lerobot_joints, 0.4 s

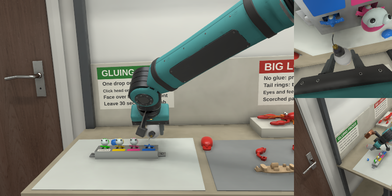R joints -36 -6 124 -47 47 84, 589 239 844, 60 -22 -77, 33 94 0, 47. Camera -199 451 1122, 95 -24 -20, -25 -97 -5
{"j1.pos": -36.1, "j2.pos": -6.3, "j3.pos": 124.5, "j4.pos": -46.7, "j5.pos": 47.1, "j6.pos": 84.0, "grip.pos": 43}

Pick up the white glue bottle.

{"j1.pos": -37.5, "j2.pos": -6.5, "j3.pos": 126.2, "j4.pos": -55.1, "j5.pos": 46.9, "j6.pos": 91.7, "grip.pos": 40}
